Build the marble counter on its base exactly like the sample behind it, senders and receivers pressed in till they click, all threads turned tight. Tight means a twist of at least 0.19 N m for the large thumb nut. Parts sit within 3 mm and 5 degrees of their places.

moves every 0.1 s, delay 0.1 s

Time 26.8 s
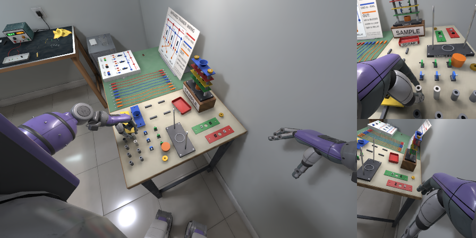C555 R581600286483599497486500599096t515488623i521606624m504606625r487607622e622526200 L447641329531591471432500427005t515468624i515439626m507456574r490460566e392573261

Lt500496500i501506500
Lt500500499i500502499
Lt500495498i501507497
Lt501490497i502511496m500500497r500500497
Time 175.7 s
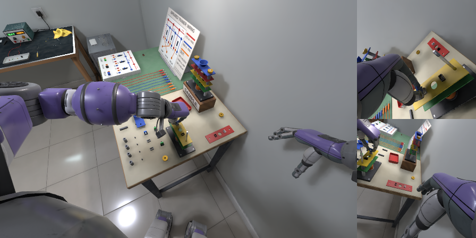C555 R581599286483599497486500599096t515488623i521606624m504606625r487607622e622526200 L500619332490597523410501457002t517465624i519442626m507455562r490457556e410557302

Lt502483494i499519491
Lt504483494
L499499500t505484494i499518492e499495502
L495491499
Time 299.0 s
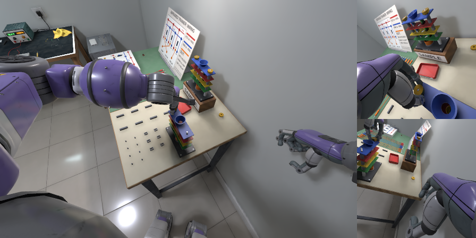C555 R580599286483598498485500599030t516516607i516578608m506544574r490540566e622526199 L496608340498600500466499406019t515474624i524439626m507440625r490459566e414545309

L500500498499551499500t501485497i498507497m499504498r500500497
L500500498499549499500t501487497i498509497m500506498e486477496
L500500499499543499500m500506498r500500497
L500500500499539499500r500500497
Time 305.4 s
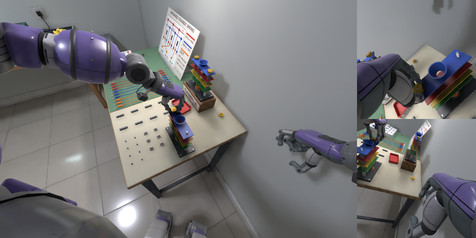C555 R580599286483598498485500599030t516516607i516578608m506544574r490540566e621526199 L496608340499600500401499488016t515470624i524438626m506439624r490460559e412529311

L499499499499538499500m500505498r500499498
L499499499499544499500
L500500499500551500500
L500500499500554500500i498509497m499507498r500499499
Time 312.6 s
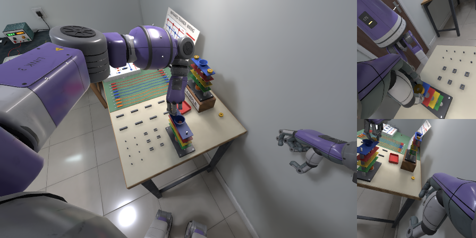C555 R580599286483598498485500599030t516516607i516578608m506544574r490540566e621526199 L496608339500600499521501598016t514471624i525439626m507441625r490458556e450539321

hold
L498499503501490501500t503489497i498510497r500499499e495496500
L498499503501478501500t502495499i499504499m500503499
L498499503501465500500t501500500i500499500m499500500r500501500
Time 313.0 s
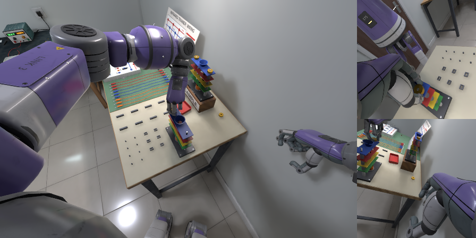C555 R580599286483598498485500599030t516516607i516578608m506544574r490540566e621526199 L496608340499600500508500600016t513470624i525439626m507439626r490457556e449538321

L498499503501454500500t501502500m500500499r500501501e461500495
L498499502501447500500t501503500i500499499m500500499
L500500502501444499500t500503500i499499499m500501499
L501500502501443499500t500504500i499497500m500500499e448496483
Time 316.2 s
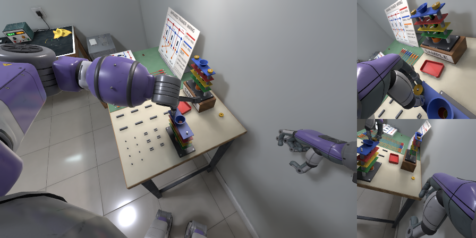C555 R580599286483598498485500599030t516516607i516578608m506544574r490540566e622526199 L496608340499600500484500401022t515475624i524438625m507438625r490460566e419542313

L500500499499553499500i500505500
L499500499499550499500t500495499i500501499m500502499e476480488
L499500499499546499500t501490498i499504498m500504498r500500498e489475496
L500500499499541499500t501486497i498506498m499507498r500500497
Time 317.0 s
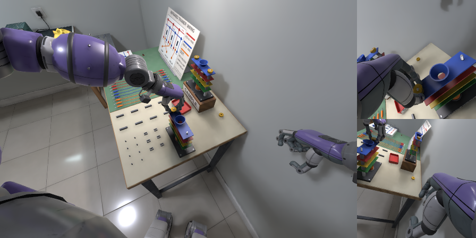C555 R580599286483598498485500599030t516516607i516578608m506544574r490540566e621526199 L496608340499600500403499477017t516471624i523438626m506439625r490460561e411528310

L500500500500536500500r500500497e506528501
L499500500499538500500
L499500500499544500500t499489497m500506498r500499497
L499500500500550500500
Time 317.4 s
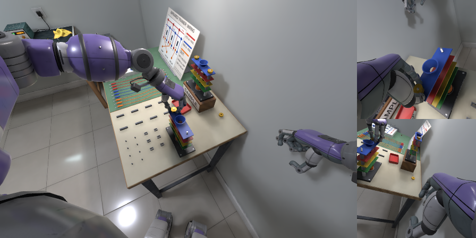C555 R580599286483598498485500599030t516516607i516578608m506544574r490540566e621526199 L496608340499600500405500530017t516470624i523438626m506439625r490460558e416537312

L499500500500554500500
L499500500500556500500t498490497i499508497m500507497r500499499e548505519
L500500500500554500500
L500500501500554501500e551497513
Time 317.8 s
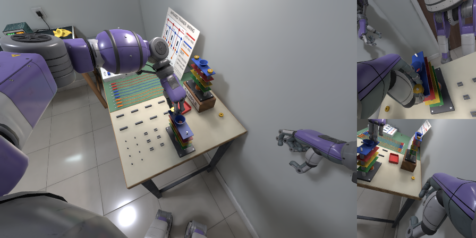C555 R580599286483598498485500599030t516516607i516578608m506544574r490540566e621526199 L496608340500600500445500583017t515470624i524439625m506439625r490458556e429540317

L500499501500554501500i499507498r499499499e550493510
L500499501501553501500
L500499501500536501500
hold
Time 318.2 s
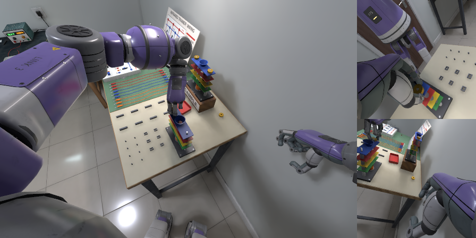C555 R580599286483598498485500599030t516516607i516578608m506544574r490540566e621526199 L496608339500600499518501598017t514470624i524439625m506439625r489457555e450539321

L499499501501503500500
Lt500492498i499506498m500506498
Lt501490497m500506497
L500499501500498501500t501492498i499505498m500506497
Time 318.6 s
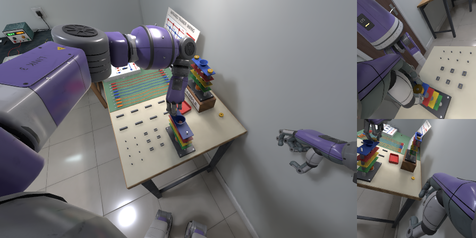C555 R580599286483598498485500599030t516516607i516578608m506544574r490540566e621526199 L496608339500600500521500598017t514470624i524439625m506438625r489457555e451539321

L500499501500491500500t500497499i499502499m500502499
L500499501501481500500t500501500i500499500m500499500
L499499501501467500500t500502500e475498497
L500500501501456500500t500503500i500499500m500499500
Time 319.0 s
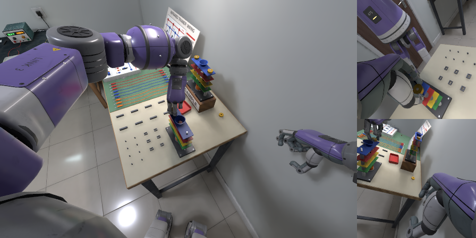C555 R580599286483598498485500599030t516516607i516578608m506544574r490540566e621526199 L496608340499600500496500600020t514471624i524437626m506436626r489457555e446539321

L500500501501448500500t500503500i500498500m500498500
L500501500500445499500e450499488
L500500500500445499500t501500500i499499499m500498499
L500499500500444499500t500499500m500499499
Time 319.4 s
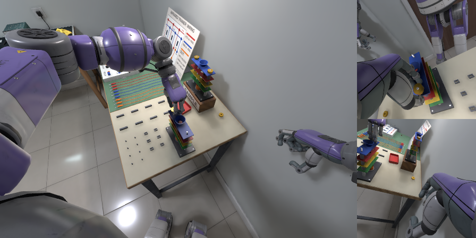C555 R580599286483598498485500599030t516516607i516578608m506544574r490540566e622526199 L496608340499600501429499570025t514474624i524434626m506434625r489457555e427538317

L500500499500445499500i499500500e455491482
L500500500501446499500e463482484
L500500499501453499500
L500499499501461498500m500500501r500500501e485479492
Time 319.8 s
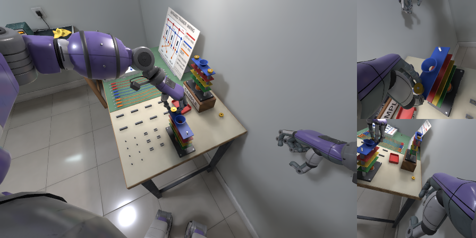C555 R580599286483598498485500599030t516516607i516578608m506544574r490540566e622526199 L496608340498600501401498511024t514473624i524433626m506433625r489457555e415534312

L500501498500467498500e491487494
L500500499500469499500t501501500i500499499m500499500r500502504e492499494
L501500499500469499500i500499500r500501505
L501500499500468500500t501501501r501501505
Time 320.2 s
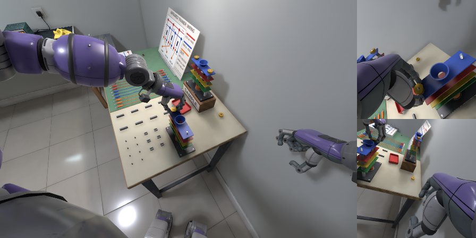C555 R580599286483598498485500599030t516516607i516578608m506544574r490540566e621526199 L496608340499600500407499464025t514473624i523434625m506433625r489458558e410529309

L500499501500466500500r501501505
L500500501500458500500r501501505
L501500501501451499500
L501499501502447500500r500500502e526519514
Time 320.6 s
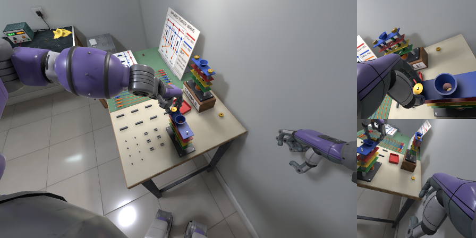C555 R580599286483598498485500599030t516516607i516578608m506544574r490540566e622526199 L496608340499600499447499415026t515474625i523433626m506432625r490460565e411538309

L501499501501445500500
L501500500501445500500e544517519
L500500500500449501500
L500500499500466501500
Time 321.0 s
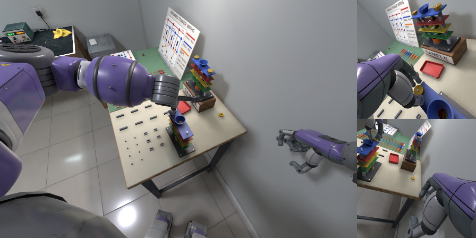C555 R580599286483598498485500599030t516516607i516578608m506544574r490540566e621526199 L496608340501600500511500401027t515474625i523433626m506432625r490460566e422543314

hold
hold
L500501500500500501500
hold
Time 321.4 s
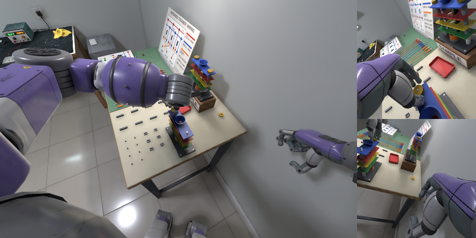C555 R580599286483598498485500599030t516516607i516578608m506544574r490540566e622526199 L496608340500600500532500405027t515474625i523433626m506432625r490460566e430547316

hold
L500500500499502500500t500496500i500504500m501502500
L499500499499505500500t500494500i500506500m501504500
L499500499500513500500t500494500i500506500m500504500
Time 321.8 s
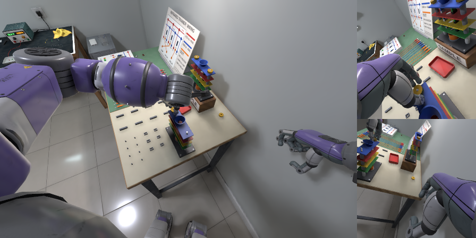C555 R580599286483598498485500599030t516516607i516578608m506544574r490540566e621526199 L496608340500600500529500404022t515473625i524436626m507434625r490460566e429546316

L500500500500522500500t500500499i500506499m500505500
L500500501500534500500i500501499m500505500e472486491
L500501500499544500500m500505500
L499500499499552500500t500494499i500502499m500500499
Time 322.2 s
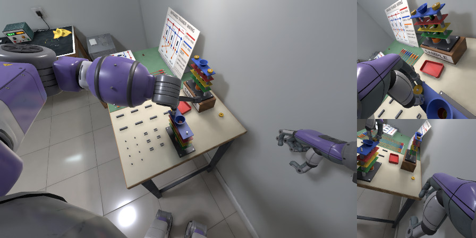C555 R580599286483598498485500599030t516516607i516578608m506544574r490540566e621526199 L496608340499600500485500401020t515473624i524438625m506439625r490460566e419542313

L500500499499554499500t501488498i499506499m500501499r500500498e466481484
L500500499499551499500t501484496i499509498m500504498r500500497
L500500499499547499500t501485496m500506497e488476495
L500500499499541499500i498510497r500500497
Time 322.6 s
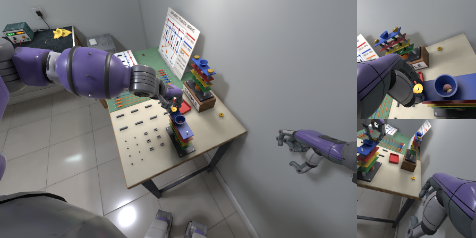C555 R580599286483598498485500599030t516516607i516578608m506544574r490540566e622526199 L496608340498600499423498436016t515469624i525438626m506438625r490460563e409534308

L500500499500535499500r500500497
L500500500500531499500t502487496
L500500500500530500500r500500497
L500500500500533500500e506514503
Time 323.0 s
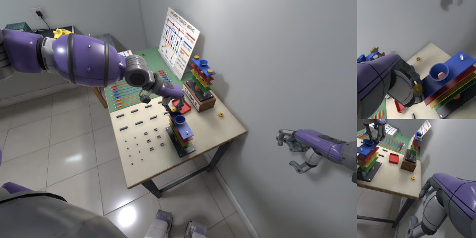C555 R580599286483598498485500599030t516516607i516578608m506544574r490540566e621526199 L496608340499600500402499478016t515470624i524438626m506438624r490460560e411528310

L500500500499536500500r500499497e506528502
L499500500499539499500
L500500500500545500500
L500500500500551500500r499499499
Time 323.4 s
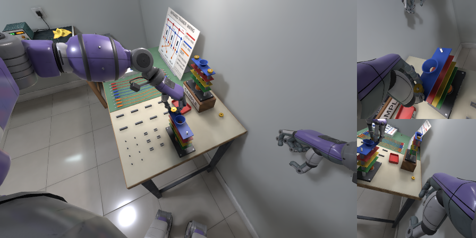C555 R580599286483598498485500599030t516516607i516578608m506544574r490540566e621526199 L496608340499600500405499533016t515469624i524438626m506438624r490459557e416538312

L500500500500553500500
L499500500500555500500e548503518
L499500500500555500500
L499499500500555500500e551496513
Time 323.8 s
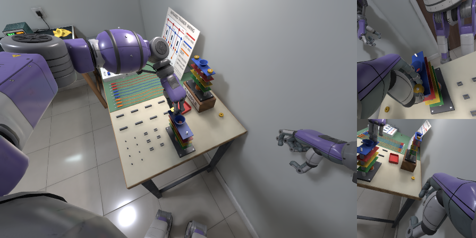C555 R580599286483598498485500599030t516516607i516578608m506544574r490540566e621526199 L496608340500600500454500589016t515469624i524438626m506438625r489458556e435540319

L499499500500555501500
L499499500501550501500e541493506
L499499500500533501500
hold
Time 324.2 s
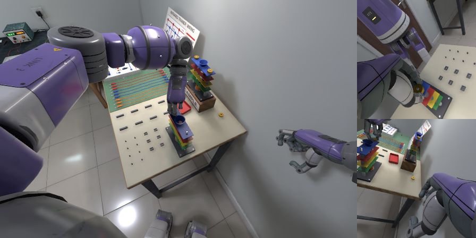C555 R580599286483598498485500599030t516516607i516578608m506544574r490540566e621526199 L496608340500600499519501598016t515469624i524438626m506438625r489458556e451539321

L499500500500502500500
hold
hold
L499499501501490500500t501490498i499507498m500505499r500499500
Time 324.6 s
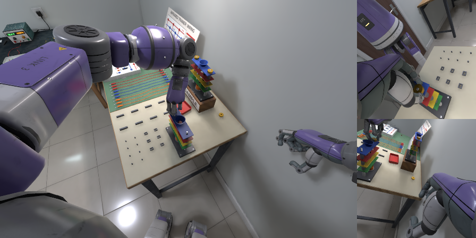C555 R580599286483598498485500599030t516516607i516578608m506544574r490540566e621526199 L496608340500600499521501598016t515470624i524438626m506438625r489458556e451539321

L498499501501478500500t500497499i500502499m500502499r500499500
L498499501501465500500t500501500i500499500m500500499r500501500e472500498
L499500500501454500500t502502500m500499499r500501500
L500500500500445499500t502502500i499498500m500499500e451499491
